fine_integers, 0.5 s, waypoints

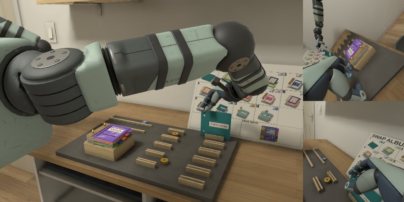R 600 -297 153, -10 59 -80, 92 36 15, 20, tips 13 24 104, 17 56 105, 4 57 105, -11 58 102. L 457 138 126, 0 -1 -100, 1 100 -1, 24, tips 13 -14 91, 14 -64 91, 5 -36 62, -8 -34 55. Base. Camera -209 -526 470, 83 45 -33, 47 -88 -3
60021,-29659,15251,-14290,-22095,-6461,1999,1273,2379,10430,1744,5566,10547,355,5709,10542,-1054,5751,10248,45741,13802,12581,89,31378,-108,2372,1295,-1396,9094,1357,-6434,9110,529,-3623,6236,-845,-3389,5511,0,0,0

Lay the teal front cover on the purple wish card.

64882,-38103,15965,-16791,-18333,-7387,1320,1274,2545,10434,1743,5188,10552,357,5243,10543,-1054,5251,10248,45744,13810,12580,90,31381,-102,2406,1300,-1430,9095,1361,-6438,9106,530,-3696,6163,-845,-3347,5465,-2,1,2
